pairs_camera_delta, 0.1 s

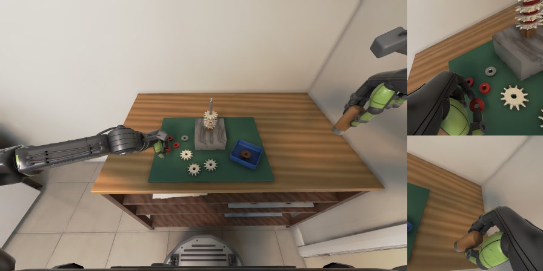R 358 -45 358, -1 66 75, 40 -69 60, 19, tips 15 28 124, 24 65 126, 6 60 124, -10 43 56, -22 42 51. L -151 58 617, 27 63 72, 0 75 -66, 11, tips 18 -28 106, 17 -65 108, 6 -43 67, -10 -41 60, -21 -40 54. Base. Head 0 49. Camera 1349, 0 -66 -75

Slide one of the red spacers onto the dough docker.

R: position x=+0 y=+0 z=+0 rotation rx=+0.0 ry=-0.1 rz=+0.1 grip=-15 thumb thumb_x=+3 thumb_y=+22 thumb_z=-7 index index_x=-2 index_y=-17 index_z=-6 middle middle_x=+0 middle_y=-5 middle_z=-2 ring ring_x=+0 ring_y=+0 ring_z=+0 little little_x=+0 little_y=+0 little_z=+0 | L: position x=+5 y=-33 z=-33 rotation rx=-0.1 ry=-0.1 rz=+0.0 grip=-3 thumb thumb_x=+0 thumb_y=-2 thumb_z=-1 index index_x=+0 index_y=+3 index_z=-1 middle middle_x=+0 middle_y=+0 middle_z=+0 ring ring_x=+0 ring_y=+0 ring_z=+0 little little_x=+1 little_y=+0 little_z=+1 | base forward=+0 left=+0 turn_left=+0.0 | head pan=+0.1 tilt=-0.1
